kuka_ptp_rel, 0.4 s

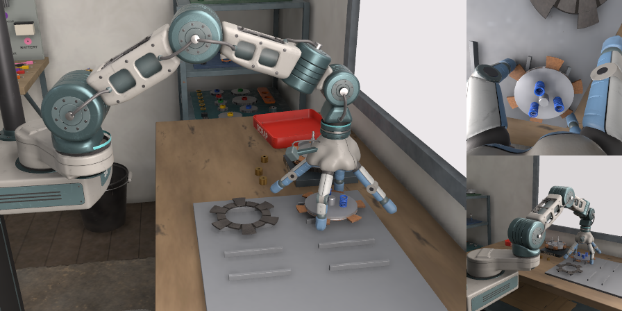R joints 54 -50 53 66 0 61 -65, 657 -164 28, 0 0 -100, 48 88 0, 143, tips 0 -81 157, 124 0 139, 0 81 157, -124 0 138. Torso joints 534. Base. Camera 355 -1121 582, 9 91 -41, 99 -11 -2

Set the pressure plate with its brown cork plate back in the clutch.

PTP_REL {A1 -0.28, A2 0.34, A3 -2.37, A4 -0.02, A5 0.02, A6 2.35, A7 -0.08}
GRIP(123.7)
SET_thumb({thumb_x 0.0, thumb_y 25.4, thumb_z -0.1})
SET_index({index_x -9.0, index_y 0.0, index_z 7.8})
SET_middle({middle_x 0.0, middle_y -36.3, middle_z -3.6})
SET_ring({ring_x 9.0, ring_y 0.0, ring_z 7.8})
